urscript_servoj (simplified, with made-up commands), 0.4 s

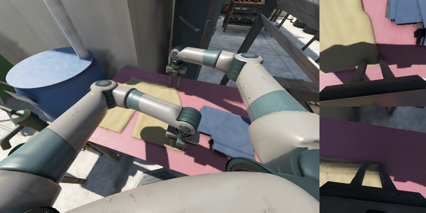R joints 83 33 -92 72 -94 82 -111, 726 -257 15, 0 0 -100, -49 -87 0, 46. L joints 75 -10 -97 120 75 -94 101, 283 -145 14, 0 0 -100, -49 -87 0, 46. Torso joints 658. Base. Head -12 52. Camera 128 -18 576, 60 -13 -79, -21 -98 0
right: servoj([1.4415, 0.5722, -1.6054, 1.2549, -1.6421, 1.4330, -1.9362])
right: rq_move(162)
left: servoj([1.3108, -0.1749, -1.6950, 2.0873, 1.3079, -1.6355, 1.7554])
left: rq_move(164)
set_torso([0.658])
set_base([0.000, 0.000, 0.0000])
set_head([-0.2112, 0.9080])

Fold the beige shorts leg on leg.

right: servoj([1.4401, 0.5530, -1.6079, 1.2344, -1.6442, 1.4345, -1.9361])
right: rq_move(175)
left: servoj([1.3107, -0.1546, -1.6964, 2.0988, 1.3045, -1.6305, 1.7467])
left: rq_move(177)
set_base([0.000, 0.000, 0.0002])
